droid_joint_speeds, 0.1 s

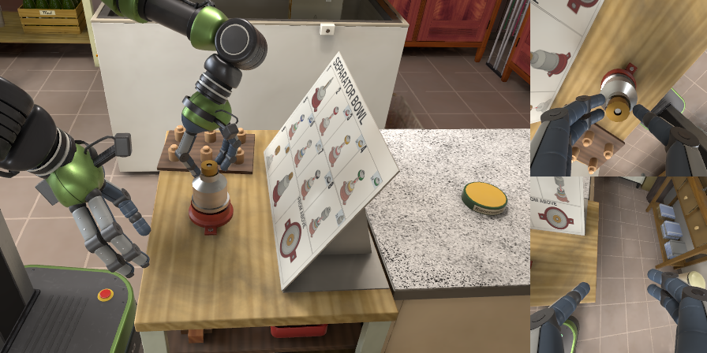R joints 27 -12 112 35 -93 40, 475 -332 207, 59 -17 -79, 16 -93 32, 79, tips 0 -49 145, 12 48 147, -12 47 147. L joints -24 29 51 34 -100 61, 524 -44 125, 0 1 -100, -80 -59 -1, 38, tips 0 28 146, 12 -27 147, -12 -27 147. Torso joints 815. Base. Camera 647 -744 651, -2 79 -61, 100 5 4

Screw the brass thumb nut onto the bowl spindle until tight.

[0.00, 0.00, 0.00, 0.00, 0.00, 0.00, 0.37, 0.000, 0.000, 0.000, 0.000, 0.000, 0.000, 0.000, 0.000, 0.000, 0.02, -0.48, 0.74, 0.12, 1.10, 1.66, 0.70, 0.000, 0.000, 0.000, 0.000, 0.000, 0.000, 0.000, 0.000, 0.000, 0.000, 0.000, 0.000, 0.00]
